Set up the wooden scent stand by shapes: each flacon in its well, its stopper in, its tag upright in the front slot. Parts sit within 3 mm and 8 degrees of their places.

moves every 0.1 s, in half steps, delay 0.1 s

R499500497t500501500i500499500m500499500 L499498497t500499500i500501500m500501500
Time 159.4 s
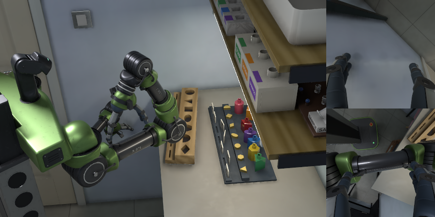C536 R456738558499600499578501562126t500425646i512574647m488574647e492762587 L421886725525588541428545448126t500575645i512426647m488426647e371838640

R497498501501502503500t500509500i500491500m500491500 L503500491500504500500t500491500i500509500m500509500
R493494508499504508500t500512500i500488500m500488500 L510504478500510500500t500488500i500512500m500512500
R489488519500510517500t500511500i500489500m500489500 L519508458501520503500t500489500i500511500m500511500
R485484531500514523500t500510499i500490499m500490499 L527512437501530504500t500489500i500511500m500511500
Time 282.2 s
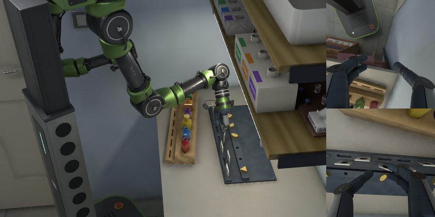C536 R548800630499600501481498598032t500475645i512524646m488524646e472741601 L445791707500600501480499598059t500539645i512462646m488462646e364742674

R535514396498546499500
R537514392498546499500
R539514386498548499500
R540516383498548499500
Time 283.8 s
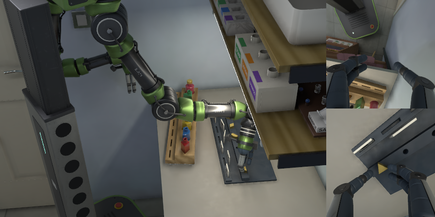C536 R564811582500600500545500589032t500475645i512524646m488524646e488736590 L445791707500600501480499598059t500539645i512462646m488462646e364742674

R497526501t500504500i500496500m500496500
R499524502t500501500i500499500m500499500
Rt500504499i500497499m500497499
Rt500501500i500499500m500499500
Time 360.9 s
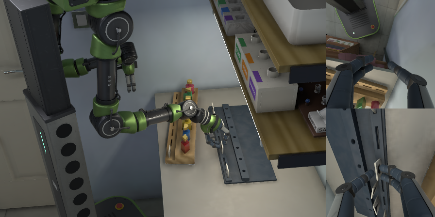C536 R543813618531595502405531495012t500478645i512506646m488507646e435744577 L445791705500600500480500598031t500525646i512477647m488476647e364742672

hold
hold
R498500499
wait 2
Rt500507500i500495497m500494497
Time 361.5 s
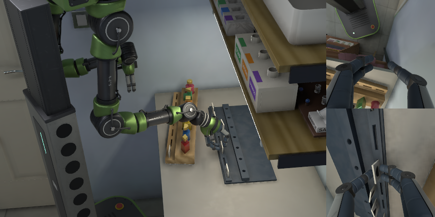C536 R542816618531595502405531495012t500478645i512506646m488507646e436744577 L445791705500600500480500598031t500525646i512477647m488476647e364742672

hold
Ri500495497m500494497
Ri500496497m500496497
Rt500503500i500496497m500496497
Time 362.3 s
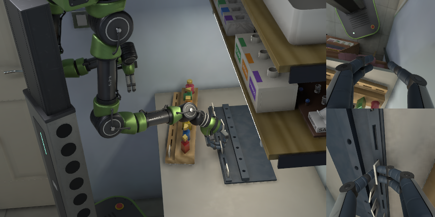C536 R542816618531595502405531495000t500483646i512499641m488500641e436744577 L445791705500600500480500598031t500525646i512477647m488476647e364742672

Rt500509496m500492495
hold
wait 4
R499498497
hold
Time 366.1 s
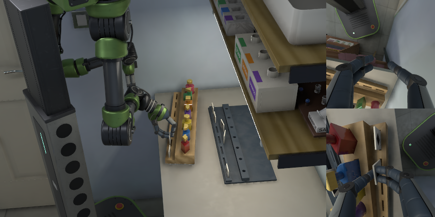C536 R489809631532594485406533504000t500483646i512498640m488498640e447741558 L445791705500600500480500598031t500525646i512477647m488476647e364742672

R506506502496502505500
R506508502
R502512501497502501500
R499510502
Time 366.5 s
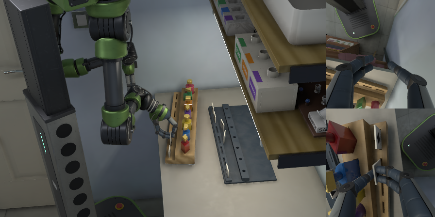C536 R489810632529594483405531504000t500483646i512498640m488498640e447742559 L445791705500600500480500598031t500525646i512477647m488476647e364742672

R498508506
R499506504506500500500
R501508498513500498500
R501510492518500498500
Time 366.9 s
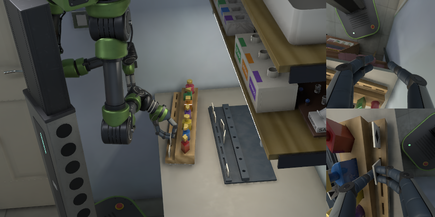C536 R489812632530594484405531505000t500483646i512498640m488498640e447742561 L445791705500600500480500598031t500525646i512477647m488476647e364742672

R499512491520500499500
R498512493515500499500
R498510495
R499508497
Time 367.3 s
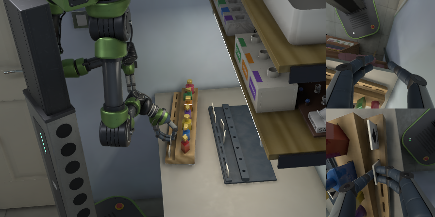C536 R489814631531595493405531508000t500483646i512498640m488498640e446741556 L445791705500600500480500598031t500525646i512477647m488476647e364742672

hold
hold
Rt500497500i500503503m500503503
Rt500493500i500507504m500506504
Rt500494499i500509504m500509504
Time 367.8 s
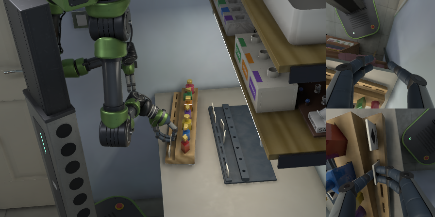C536 R489815631531595494405531508000t500482646i512498640m488498640e446740555 L445791705500600500480500598031t500525646i512477647m488476647e364742672

Rt500494499i500508504m500508504
Rt500499500i500504503m500504503
Rt500501501i500500502m500501502
Rt500502502i500498500m500499500
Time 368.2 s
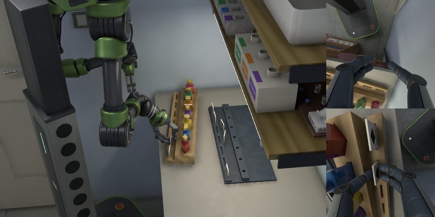C536 R489815631531595494405531508014t500476645i512507646m488507646e446741555 L445791705500600500480500598031t500525646i512477647m488476647e364742672

Rt500502501
Ri500499499
hold
Rt500500499
hold
Ri500501500
hold
R500498500
R500494500
R500482500
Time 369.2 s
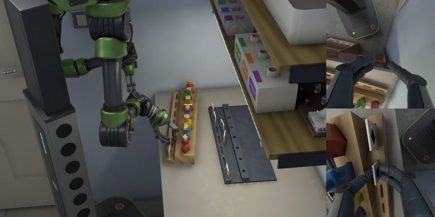C536 R489815631531595494405531508011t500478645i512506645m488506645e446741555 L445791705500600500480500598031t500525646i512477647m488476647e364742672

R498468499
R502446501500498500500
R505420504502498501500
R517404512504496499500
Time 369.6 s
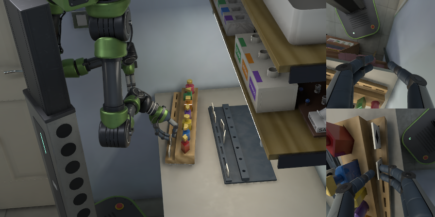C536 R490809631531595494405531508011t500478645i512506645m488506645e446740554 L445791705500600500480500598031t500525646i512477647m488476647e364742672

R531400522504496499500
R550412537505496498500
R571428555507494498500
R588448570507494498500
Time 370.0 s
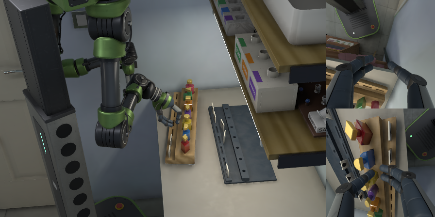C536 R495793636531595497405531507011t500478645i512506645m488506645e443740554 L445791705500600500480500598031t500525646i512477647m488476647e364742672

R601466581509494499500
R607478585509494499500
R611484587509492499500
R610490584509492499500
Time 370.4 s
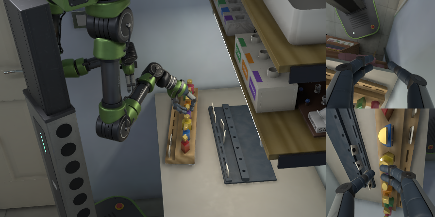C536 R512787650530595503405530505011t500478645i512506645m488506645e443744568 L445791705500600500480500598031t500525646i512477647m488476647e364742672

R604494582510492497500
R598506576510494497500
R586522569509494499500
R571546557507494498500
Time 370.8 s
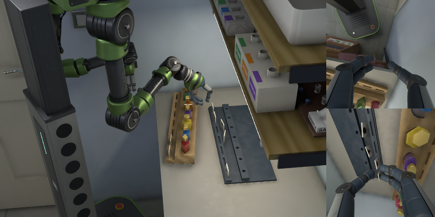C536 R530787664531595509405531502011t500478645i512506645m488506645e450745585 L445791705500600500480500598031t500525646i512477647m488476647e364742672

R554568545507494498500
R537582528
R520584516504496499500
R506572506504498499500
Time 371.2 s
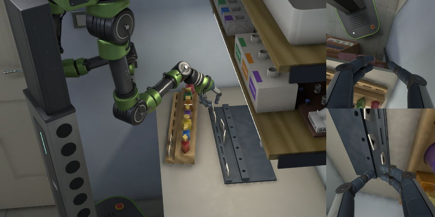C536 R539799671530594513405531500011t500478645i512506645m488506645e456745594 L445791705500600500480500598031t500525646i512477647m488476647e364742672

R499554502
R498534499
hold
hold
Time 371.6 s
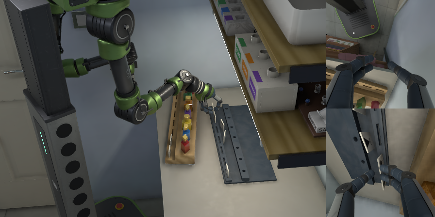C536 R540808672531594514405531500011t500478645i512506645m488506645e457744595 L445791705500600500480500598031t500525646i512477647m488476647e364742672

hold
R499500497
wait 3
R499516497
R499534497
R499544497
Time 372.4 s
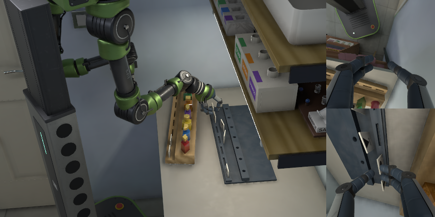C536 R540809672531594514405531500011t500478645i512506645m488506645e457744595 L445791705500600500480500598031t500525646i512477647m488476647e364742672

R498538499502498501500
R498524499
hold
R498502499500500500500
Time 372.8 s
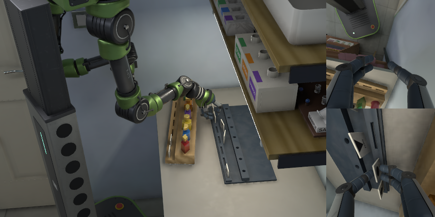C536 R540815671530594515405531499011t500478645i512506645m488506645e458744596 L445791705500600500480500598031t500525646i512477647m488476647e364742672

hold
hold
Rt500506500i500493496m500493496
hold
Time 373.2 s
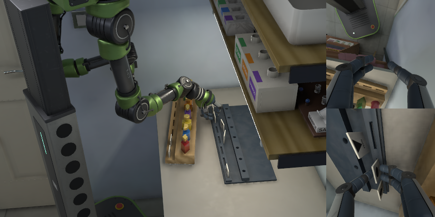C536 R540816672530594515405531499011t500478645i512506645m488506645e458744596 L445791705500600500480500598031t500525646i512477647m488476647e364742672

hold
Rt500503500i500496497m500496497
Rt500504500i500495496m500495496
Rt500506500i500494496m500493496
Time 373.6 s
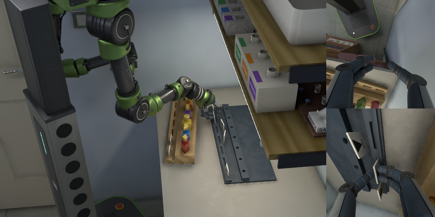C536 R540816672530594515405530499001t500482646i512500641m488501642e458744596 L445791705500600500480500598031t500525646i512477647m488476647e364742672

Rt500507499i500493495m500492495
Rt500509498i500492495m500492495
Rt500510497i500492495m500492495
Rt500511496i500492495
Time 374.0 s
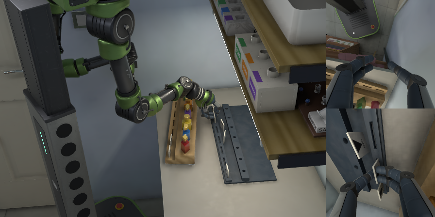C536 R540816672530594515405531499000t500483647i512498639m488498640e458744596 L445791705500600500480500598031t500525646i512477647m488476647e364742672

hold
hold
R499484497
R498464499
R494434498498502499500
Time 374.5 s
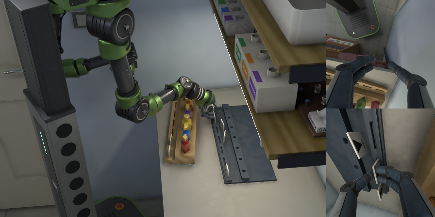C536 R540815672530594515405531499000t500483647i512498639m488498640e458744596 L445791705500600500480500598031t500525646i512477647m488476647e364742672

R485410499t500502498i500497497m500497497
R470398496496504501500t500503497
R451398495496504501500i500496497m500496497
R431408492496506501500t500506497i500494496m500495496
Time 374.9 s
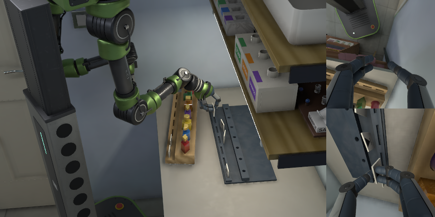C536 R538802671531594513405531500000t500482646i512498638m488498639e456745594 L445791705500600500480500598031t500525646i512477647m488476647e364742672

R414420492494506500500t500509497i500493496m500494496
R395436490494508500500t500510497m500493495
R381448489494508500500
R372462488494508500500
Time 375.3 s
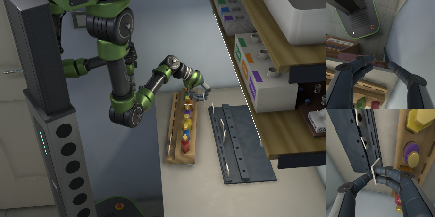C536 R525788670531595509405531503000t500482645i512497638m488497638e452745589 L445791705500600500480500598031t500525646i512477647m488476647e364742672

R372472488492508499500
R384490490494506500500
R400512489494506500500
R420540492496506501500
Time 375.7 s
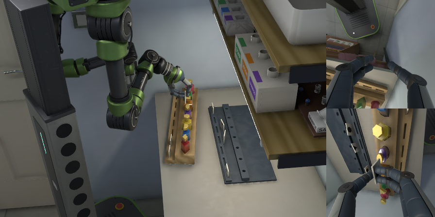C536 R504783669533594504406532506000t500482645i512497638m488497638e449745584 L445791705500600500480500598031t500525646i512477647m488476647e364742672

R440564495496506501500
R461586497496504501500
R478598496496504501500
R490596499496504501500
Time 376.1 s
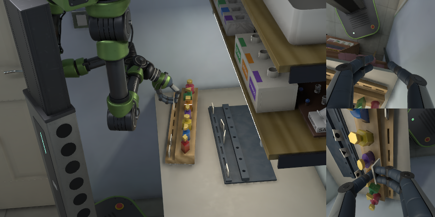C536 R493792668533594501406533508000t500482645i512497638m488497638e449745583 L445791705500600500480500598031t500525646i512477647m488476647e364742672

R496584499
R498562499
R499542497
R498522499
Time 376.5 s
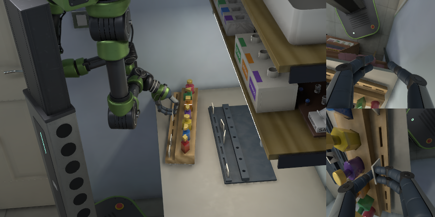C536 R492806667533594498406533509000t500482645i512497638m488497638e450745586 L445791705500600500480500598031t500525646i512477647m488476647e364742672

hold
hold
hold
R501500498
R501502498496502501500
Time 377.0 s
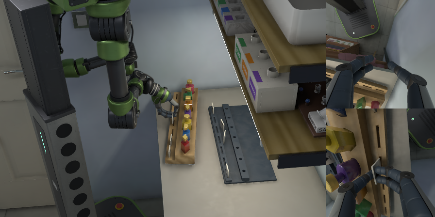C536 R492809667533594498406533509000t500482645i512497638m488497638e450745586 L445791705500600500480500598031t500525646i512477647m488476647e364742672

R501506498494502500500
R500508500
R500512500496500499500
R499510502
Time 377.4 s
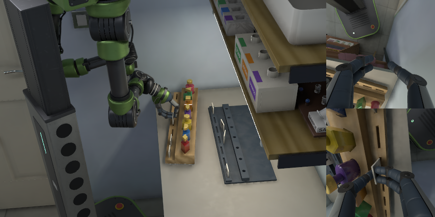C536 R492811667533594495406533508000t500482645i512497638m488497638e450745588 L445791705500600500480500598031t500525646i512477647m488476647e364742672

R499508504
R499506502507500498500
R499508497513500498500
R499510491520500499500
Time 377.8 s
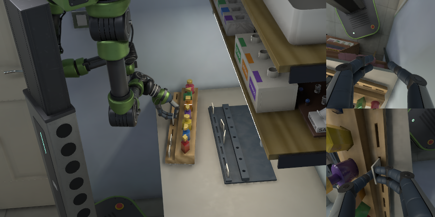C536 R492812668533594496406534509000t500482645i512497638m488497638e450745589 L445791705500600500480500598031t500525646i512477647m488476647e364742672

R498512489520500499500
R499512491515500499500
R498512495
hold
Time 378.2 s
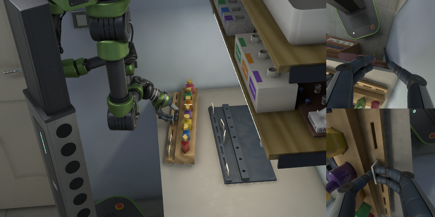C536 R492814667534594506406533512000t500482645i512497638m488497638e449745584 L445791705500600500480500598031t500525646i512477647m488476647e364742672

hold
hold
hold
R501500498t500495500i500506504m500506504
Rt500493500i500508505m500508505
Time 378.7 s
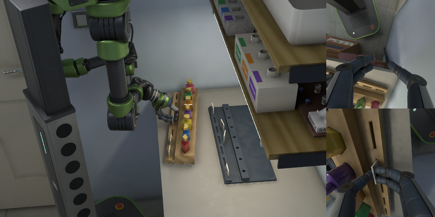C536 R492815667534594506406533512000t500481645i512497638m488497637e449745583 L445791705500600500480500598031t500525646i512477647m488476647e364742672

Ri500508504m500508504
Ri500506504m500506504
Rt500501500i500502502m500502502
Rm500500502
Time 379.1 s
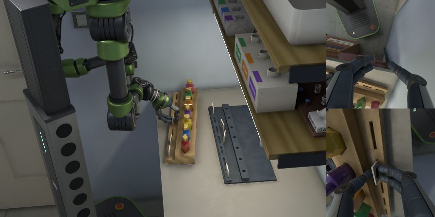C536 R492815667534594506406533512012t500475645i512504642m488504642e449745583 L445791705500600500480500598031t500525646i512477647m488476647e364742672

Rt500503500i500500501m500500501
Ri500501502m500500502
Rt500501500m500501501
hold
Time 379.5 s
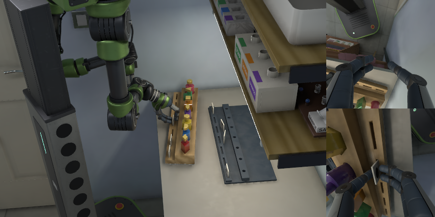C536 R492815667534594506406533512011t500478645i512506645m488506644e449745583 L445791705500600500480500598031t500525646i512477647m488476647e364742672

hold
hold
hold
hold
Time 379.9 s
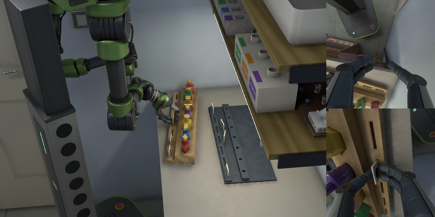C536 R492815667534594506406533512011t500478645i512507646m488506645e449745583 L445791705500600500480500598031t500525646i512477647m488476647e364742672

R499496497
R501490498
R501478498
R501462498
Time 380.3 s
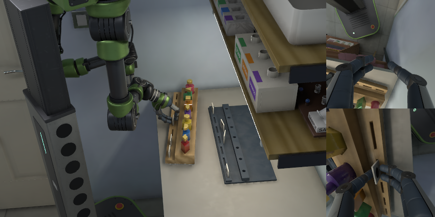C536 R492815667534594506406533512011t500478645i512507646m488506645e449745583 L445791705500600500480500598031t500525646i512477647m488476647e364742672

R502438501
R508420503498498499500
R519410507497496501500
R531410513496496501500
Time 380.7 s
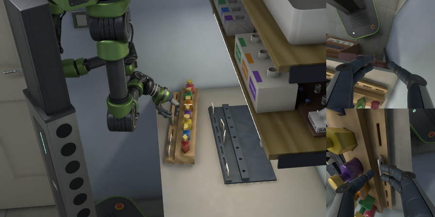C536 R493806667534594506406533512012t500478645i512507646m488506645e449745581 L445791705500600500480500598031t500525646i512477647m488476647e364742672

R549420522496496501500
R565434532496494499500
R584452539496494501500
R596466545496492501500
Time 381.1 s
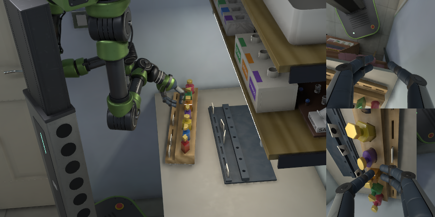C536 R500792671533594505406533508012t500478645i512507646m488506645e450745585 L445791705500600500480500598031t500525646i512477647m488476647e364742672

R609476552496492501500
R615484554496492501500
R611494553496492501500
R602504547496494499500
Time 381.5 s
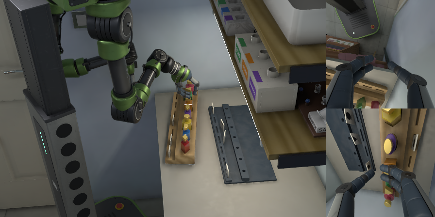C536 R517788679532595504405532503011t500478645i512507646m488506645e454744597 L445791705500600500480500598031t500525646i512477647m488476647e364742672

R588522540496494499500
R574540535496494499500
R556560527
R542574519498494499500
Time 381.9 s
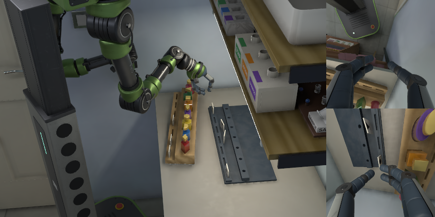C536 R533791687531595502405531499011t500478645i512507646m488506645e461742608 L445791705500600500480500598031t500525646i512477647m488476647e364742672

R524578511
R511572504500496500500
R504556501500498500500
R501540498
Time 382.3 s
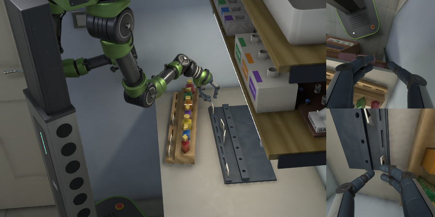C536 R539803690531595501405531496011t500478645i512507646m488506645e465739614 L445791705500600500480500598031t500525646i512477647m488476647e364742672

R499520497
R498508499
hold
hold
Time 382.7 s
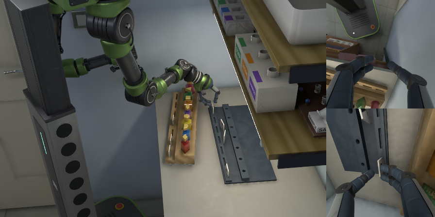C536 R539809689531595501405531495011t500478645i512507646m488506645e466739615 L445791705500600500480500598031t500525646i512477647m488476647e364742672

hold
R499514497
R497530497
R497538497499498502500
